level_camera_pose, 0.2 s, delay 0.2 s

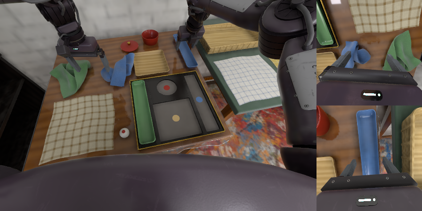R 146 428 611, -6 95 30, 98 0 20, 80. L -265 366 383, 0 100 0, -100 0 0, 110. Base. Head 0 60. Camera 1168, 0 87 50, 100 0 0
R536607403494595530598500520080 L434592346500600500400500500110 B500500500 E500500

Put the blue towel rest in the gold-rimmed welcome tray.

R536609404
